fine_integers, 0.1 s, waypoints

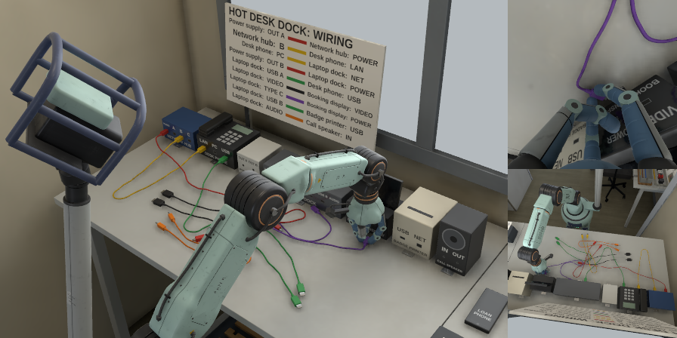R 610 -83 18, 5 2 -100, 95 30 6, 21, tips 0 28 102, 11 5 147, -13 7 148. Base. Camera -501 -759 1179, 59 56 -58, 65 -76 -7
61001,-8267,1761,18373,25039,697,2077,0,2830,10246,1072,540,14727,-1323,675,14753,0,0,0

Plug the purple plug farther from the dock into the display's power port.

59866,-8168,2662,18369,25037,700,637,0,2814,10076,22,431,14260,-238,546,14336,4,-31,0
